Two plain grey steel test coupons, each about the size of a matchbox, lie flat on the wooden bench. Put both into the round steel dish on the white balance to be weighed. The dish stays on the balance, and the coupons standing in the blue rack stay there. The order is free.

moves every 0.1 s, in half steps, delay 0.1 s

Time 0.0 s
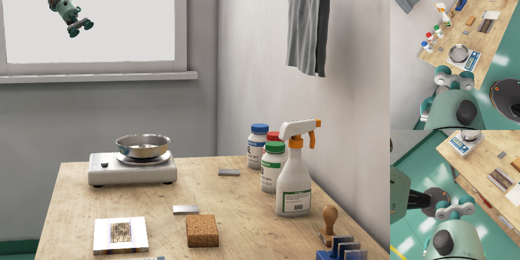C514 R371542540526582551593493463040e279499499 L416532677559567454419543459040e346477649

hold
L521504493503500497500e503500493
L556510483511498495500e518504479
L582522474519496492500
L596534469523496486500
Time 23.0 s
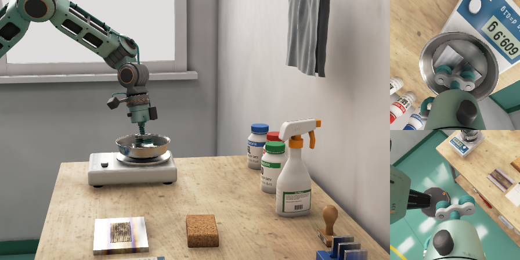C514 R372542540526582551593494463040e279499500 L464603640517597480448526581040e397507632

L494436499503498477500
L492438500503498470500
L492444500502496467500e444468462
L492450502504496464500
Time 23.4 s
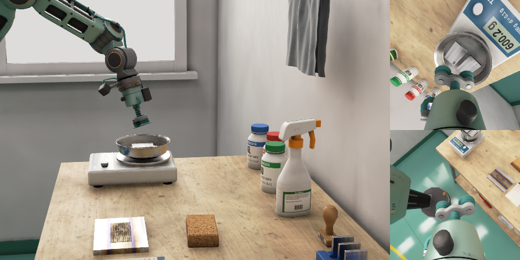C514 R371542540526582551593494463040e279499500 L462590640536591482452535581040e385499626

L492452502504496464500
L488454501502496467500
L486452501502496467500
L482450502504496464500
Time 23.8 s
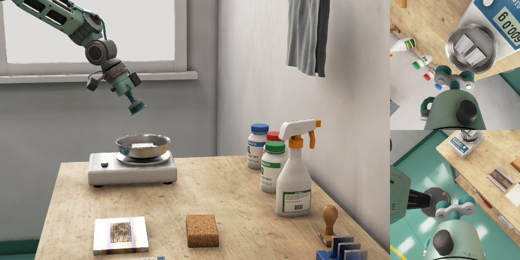C514 R372542540526582551593494463040e279499500 L460580640559579486460544580040e374494619

L476452502504496466500
L467454501503496469500
L470462503502498475500
L484480502501500485500
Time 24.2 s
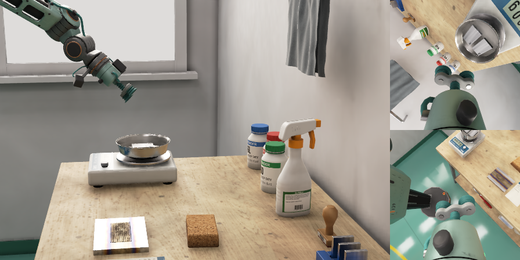C514 R371542540526582551593494463040e279499500 L454571640576564489469550581040e362491614

hold
hold
hold
hold
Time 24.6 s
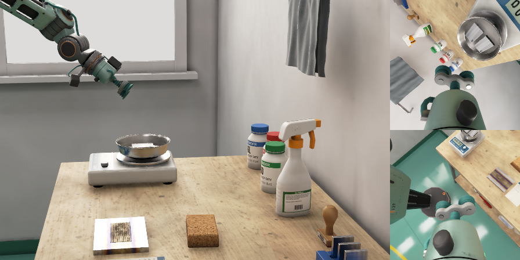C514 R372542540526582551593494463040e279499500 L454570640577563489470551581040e361491614

hold
hold
hold
hold
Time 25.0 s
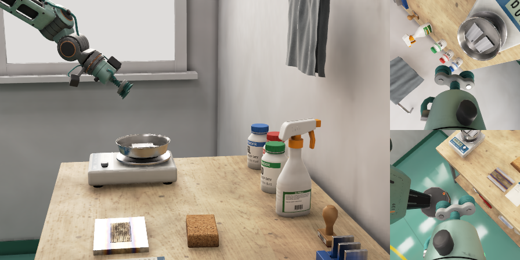C514 R371542540526582551593493463040e279499499 L453570640577563489470551581040e361491614

hold
hold
hold
hold
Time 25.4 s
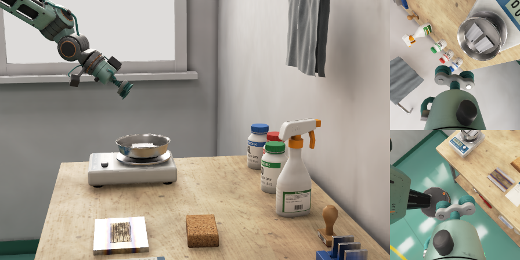C514 R371542540526582551593493463040e279499500 L453570640577563489470551581040e361491614

hold
hold
hold
hold
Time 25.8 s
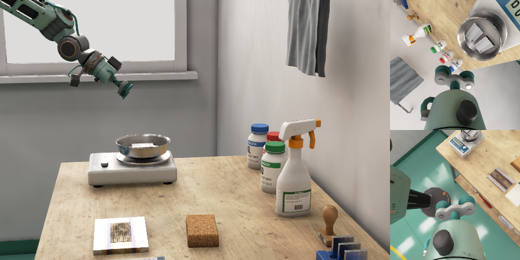C514 R372542540526582551593493463040e279499500 L453570640577563489470551581040e361491614

done
